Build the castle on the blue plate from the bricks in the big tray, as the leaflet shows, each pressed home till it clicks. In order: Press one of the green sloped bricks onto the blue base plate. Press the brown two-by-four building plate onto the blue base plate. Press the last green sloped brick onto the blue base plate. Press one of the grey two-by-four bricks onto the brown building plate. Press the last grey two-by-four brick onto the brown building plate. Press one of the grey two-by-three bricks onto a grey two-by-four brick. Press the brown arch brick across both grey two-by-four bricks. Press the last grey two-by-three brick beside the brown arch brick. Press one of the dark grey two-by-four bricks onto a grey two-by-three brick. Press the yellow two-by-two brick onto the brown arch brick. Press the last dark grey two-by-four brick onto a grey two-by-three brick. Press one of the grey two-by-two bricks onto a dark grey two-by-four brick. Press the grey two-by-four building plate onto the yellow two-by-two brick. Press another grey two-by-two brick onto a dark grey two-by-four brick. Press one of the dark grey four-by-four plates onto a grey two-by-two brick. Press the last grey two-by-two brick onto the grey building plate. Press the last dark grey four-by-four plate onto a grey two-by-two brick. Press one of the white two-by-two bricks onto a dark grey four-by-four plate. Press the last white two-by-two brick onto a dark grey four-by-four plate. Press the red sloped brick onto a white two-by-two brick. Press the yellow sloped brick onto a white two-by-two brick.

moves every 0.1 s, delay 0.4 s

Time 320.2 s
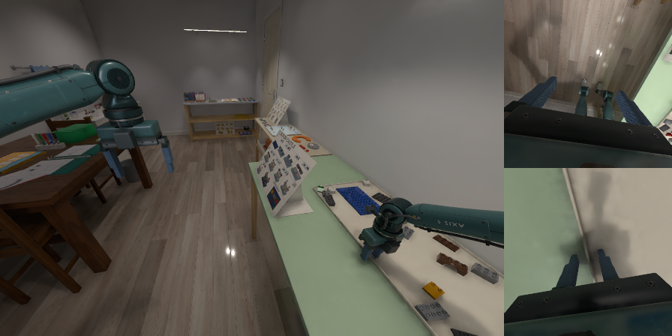C531 R601640339500600500598500520036e626547279 L432560344499600500598501519110e396523281

hold
hold
hold
hold
hold
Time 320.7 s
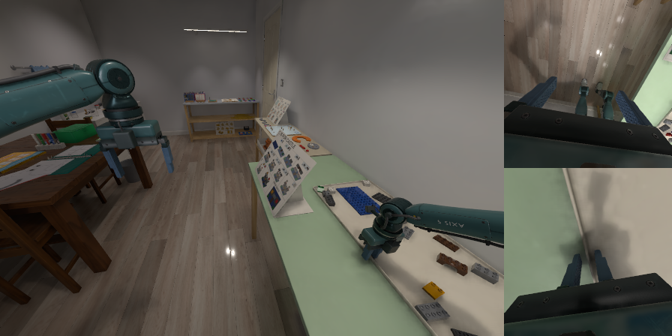C531 R601640339500600500598500520016e626547279 L432560344499600500598501519110e396523281

hold
R498500500
R496500500
R492500500
R487500500
R481500501
R479500501
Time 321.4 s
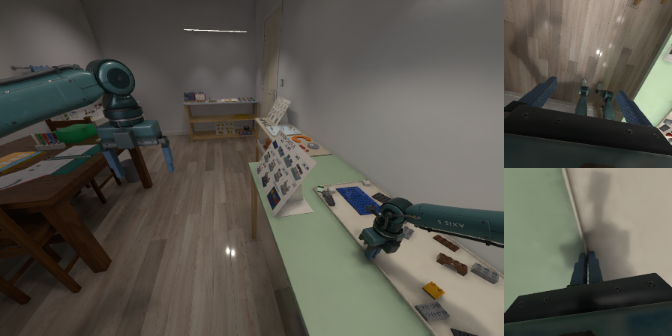C531 R602640339500600500598500520005e626547279 L432560344499600500598501519110e396523281

R479500501
R479500500
R481500500
R484500500
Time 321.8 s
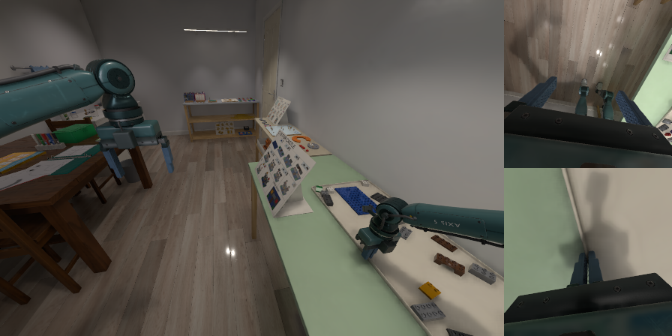C531 R597640339501600500598499519005e625547281 L432560344499600500598501519110e396523281

R487500500
R490500500
R492500500
hold
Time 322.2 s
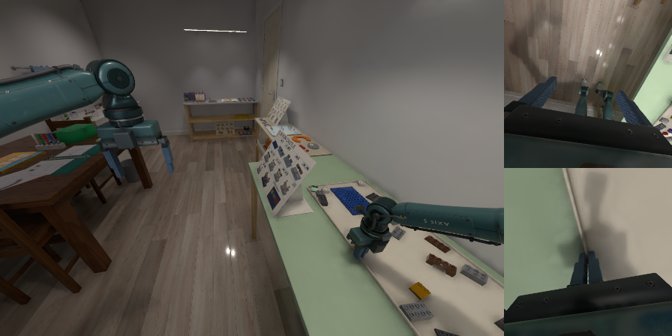C531 R591640339501600500598499518005e624548283 L432560344499600500598501519110e396523281

hold
hold
R494500500500498501540
R494500500500498501540
